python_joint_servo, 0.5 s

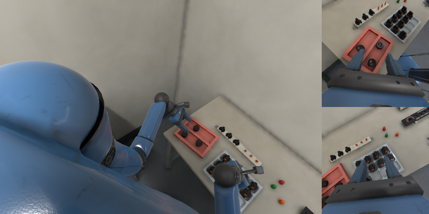R joints -36 -9 119 -40 -93 -116, 436 -134 964, 54 -39 -74, -58 -81 0, 52. L joints 18 8 91 44 -96 97, 520 196 923, 23 -65 -72, -94 -33 0, 64. Torso joints 759. Base. Camera 88 46 1676, 47 37 -80, 62 -78 0
right.servo_j([-0.623, -0.164, 2.073, -0.690, -1.616, -2.033])
right.gripper.move(0.052)
left.servo_j([0.313, 0.147, 1.586, 0.771, -1.672, 1.700])
left.gripper.move(0.064)
torso.move(0.759)
base.move(0.000, 0.000, 0.000)

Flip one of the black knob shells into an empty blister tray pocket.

right.servo_j([-0.622, -0.160, 2.086, -0.689, -1.629, -2.045])
left.servo_j([0.313, 0.147, 1.602, 0.772, -1.683, 1.712])
torso.move(0.707)
